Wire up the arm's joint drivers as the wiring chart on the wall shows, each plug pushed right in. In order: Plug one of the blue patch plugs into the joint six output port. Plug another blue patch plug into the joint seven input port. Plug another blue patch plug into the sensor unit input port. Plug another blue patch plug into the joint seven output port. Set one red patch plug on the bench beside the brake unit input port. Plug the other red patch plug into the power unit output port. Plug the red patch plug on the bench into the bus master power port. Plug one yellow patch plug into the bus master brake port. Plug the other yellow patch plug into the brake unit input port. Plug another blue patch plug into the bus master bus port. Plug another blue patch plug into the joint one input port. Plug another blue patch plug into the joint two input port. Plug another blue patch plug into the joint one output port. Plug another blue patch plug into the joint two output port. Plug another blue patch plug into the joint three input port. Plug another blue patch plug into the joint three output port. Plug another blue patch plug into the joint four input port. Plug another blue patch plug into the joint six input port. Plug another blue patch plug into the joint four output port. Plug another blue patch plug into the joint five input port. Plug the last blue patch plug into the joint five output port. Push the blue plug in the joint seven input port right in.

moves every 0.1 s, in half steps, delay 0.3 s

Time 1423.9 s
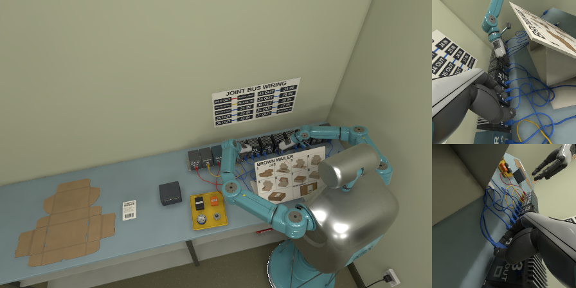C551 R595856516496598521402500479003t517534624i516560625m506545563e684790489 L532829487502600502419503441015t515474624i515432626m506456574e508780403

hold
hold
hold
hold
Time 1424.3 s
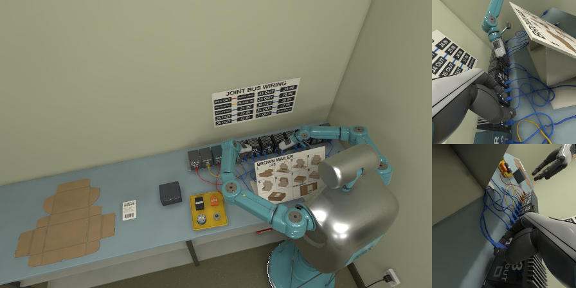C551 R595856516496598521402500479003t517534624i516560625m506545563e684790489 L532829487502600502419503441015t515474624i515432626m506456574e508780403

hold
hold
hold
hold
hold
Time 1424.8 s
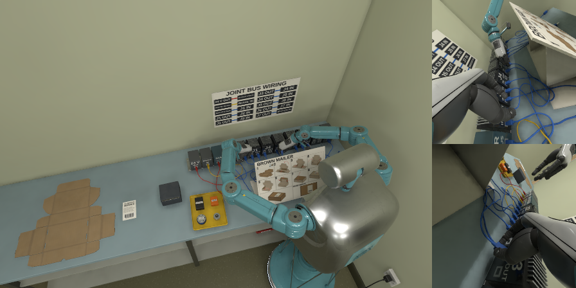C551 R595856516496598521402500479003t517534624i516560625m506545563e684790489 L532829487502600502419503441015t515474624i515432626m506456574e508780403

hold
hold
hold
hold
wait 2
